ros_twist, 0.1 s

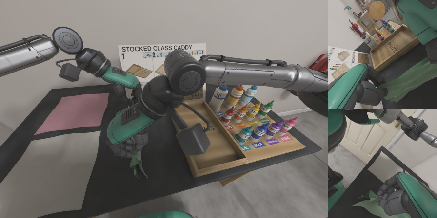R 317 37 131, 0 1 -100, -7 100 1, 0, tips 16 43 122, 21 57 125, 4 54 124, -12 52 121, -28 54 109. L 493 49 135, 1 -1 -100, -10 100 -1, 0, tips 16 -43 123, 21 -57 125, 4 -56 125, -12 -51 122, -27 -54 109. Base. Head -9 31. Camera 183 -13 399, 71 -13 -69, -15 -99 3

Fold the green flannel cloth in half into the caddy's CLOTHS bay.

right_twist: {linear: {x: 0.008, y: -0.057, z: 0.083}, angular: {x: 0.00, y: 0.00, z: 0.00}}
right_gripper: {position: 0.001}
right_thumb: {thumb_x: 0.000, thumb_y: 0.000, thumb_z: 0.000}
right_index: {index_x: 0.000, index_y: 0.000, index_z: 0.000}
right_middle: {middle_x: 0.000, middle_y: 0.000, middle_z: 0.000}
right_ring: {ring_x: 0.000, ring_y: 0.000, ring_z: 0.000}
right_little: {little_x: 0.000, little_y: 0.000, little_z: 0.000}
left_twist: {linear: {x: 0.003, y: -0.064, z: 0.089}, angular: {x: 0.00, y: 0.00, z: 0.00}}
left_gripper: {position: 0.000}
left_thumb: {thumb_x: 0.000, thumb_y: 0.000, thumb_z: 0.000}
left_index: {index_x: 0.000, index_y: 0.000, index_z: 0.000}
left_middle: {middle_x: 0.000, middle_y: 0.000, middle_z: 0.000}
left_ring: {ring_x: 0.000, ring_y: 0.000, ring_z: 0.000}
left_little: {little_x: 0.000, little_y: 0.000, little_z: 0.000}
cmd_vel: {linear: {x: 0.000, y: 0.000}, angular: {z: 0.00}}
head: {pan: 0.00, tilt: 0.00}
